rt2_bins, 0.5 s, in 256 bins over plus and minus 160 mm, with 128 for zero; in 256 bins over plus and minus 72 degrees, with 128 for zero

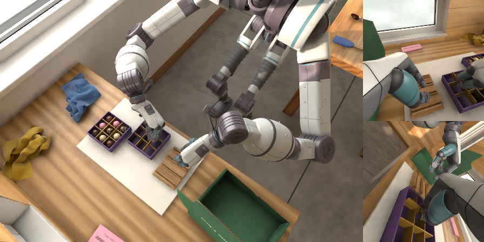R 760 -31 55, 39 18 -90, 4 98 21, 0, tips 21 48 153, 25 65 155, 9 56 79. L 746 115 105, 3 -47 -88, -100 -6 -1, 4, tips 21 -41 153, 24 -76 155, 9 -54 92. Base. Camera 1008 335 1038, -35 -29 -89, -65 76 0

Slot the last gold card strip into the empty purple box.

0 128 128 118 128 128 128 255 128 128 128 128 128 128 128 128 128 128 128 128 128 128 128 247 128 128 128 128 128 128 128 128 128 128 128 128
